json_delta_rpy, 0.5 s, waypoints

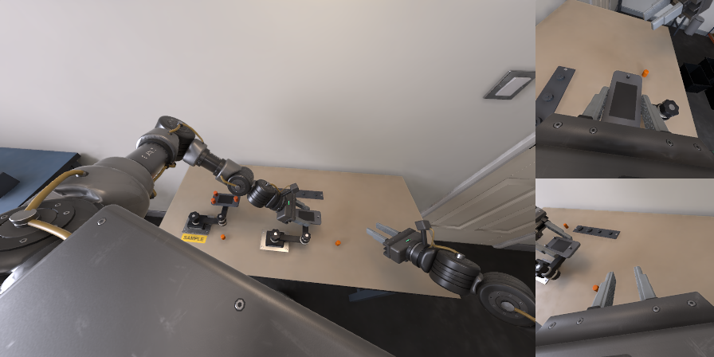R 497 -198 112, 53 62 -57, 77 -64 1, 34. L 460 32 83, 25 -78 -57, -95 -31 1, 55. Head 25 52. Camera 117 32 701, 56 27 -78, 43 -90 0

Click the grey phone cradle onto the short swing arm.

{"right": {"position": {"x": 1.2, "y": 0.1, "z": 0.0}, "rotation": {"roll": 0.0, "pitch": 0.1, "yaw": 0.0}}, "left": {"position": {"x": -0.1, "y": 0.2, "z": 1.3}, "rotation": {"roll": 0.4, "pitch": -0.6, "yaw": 0.2}, "grip": 0.41}}
